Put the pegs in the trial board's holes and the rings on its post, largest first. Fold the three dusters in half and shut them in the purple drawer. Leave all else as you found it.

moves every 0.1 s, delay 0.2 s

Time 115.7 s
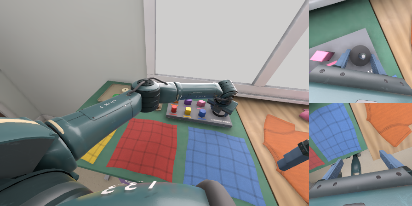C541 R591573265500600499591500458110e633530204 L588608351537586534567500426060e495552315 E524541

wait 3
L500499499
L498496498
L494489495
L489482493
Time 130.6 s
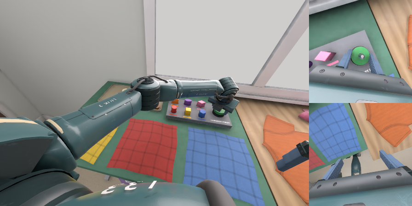C541 R591574265500600499591500458110e633530204 L588606351537587533567500426049e495551315 E524541

hold
hold
hold
hold
L498497499
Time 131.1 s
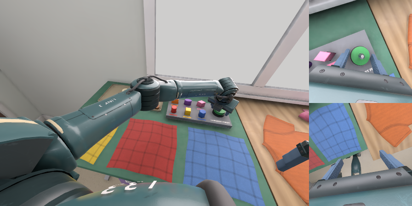C541 R591574265500600499591500458110e633530204 L588606351537587533566500425062e495551315 E524541

L495493496
L489487493
L483483491
L474481492
L467482495
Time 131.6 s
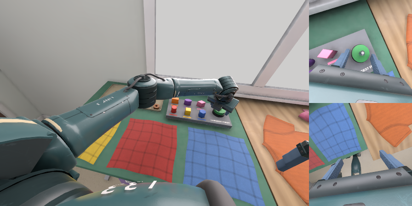C541 R591574265500600499591500458110e633530204 L586603349537587533566500425062e491550318 E524541

L461485501
L457488506500499500500
L456491511500498500500
L455494514500497501500
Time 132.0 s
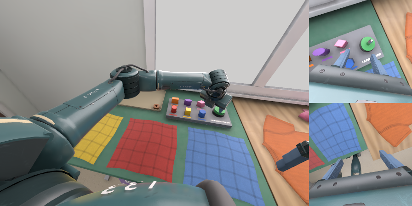C541 R591574265500600499591500458110e633530204 L573596348538586533566500425062e477546325 E524541

L455497518499495501500
L457499520499493500500
L457501522500492500500
L457502523500491500500
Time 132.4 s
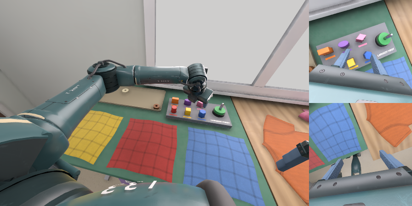C541 R591574265500600499591500458110e633530204 L555593353536587535570500428062e460545329 E524541

L457502524500490500500
L457502524500490501500
L457502523500490501500e469495496
L457502524500490500500
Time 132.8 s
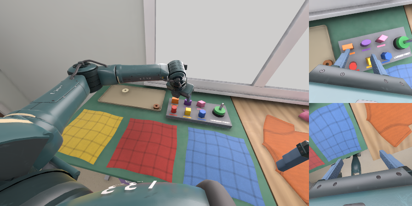C541 R591574265500600499591500458110e633530204 L537593363532586539578500438062e445545329 E524541

L457502524500491500500
L457503524500491500500
L457503523500491500500
L457503523500492500500
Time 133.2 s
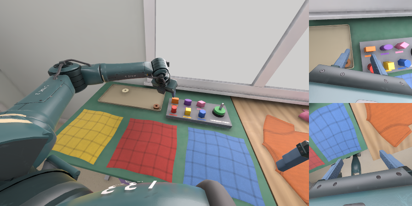C541 R591574265500600499591500458110e633530204 L519594373525587543586500449062e433544327 E524541

L458505523500494500500
L458507523
L459509522500498500500
L458509522
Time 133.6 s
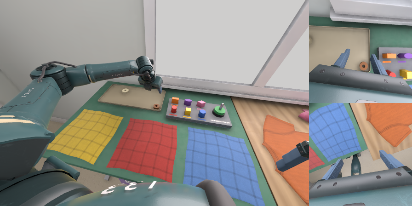C541 R591574265500600499591500458110e633530204 L501596383521586546591500459062e422545324 E524541

L459510522
L459510522
L459510522e488500493
L458510522e490500494
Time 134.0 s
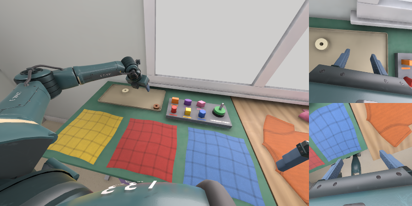C541 R591574265500600499591500458110e633530204 L484599393520587546592500461062e414546320 E524541

L459510522e493500496
L461510521
L466508518
L471506515
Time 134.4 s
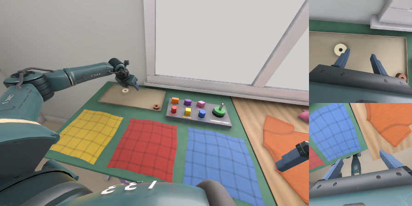C541 R591575265500600499591500458110e633530204 L467604402520587546592500461062e410547317 E524541

L480504511
L488503506
hold
L498500501
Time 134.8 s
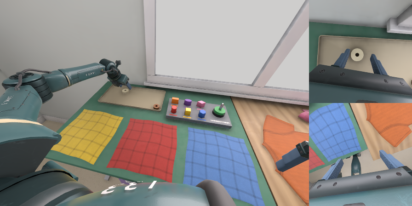C541 R591574265500600499591500458110e633530204 L455607408520586546592500461062e409548317 E524541

hold
hold
L501503500
L501507500500500501497
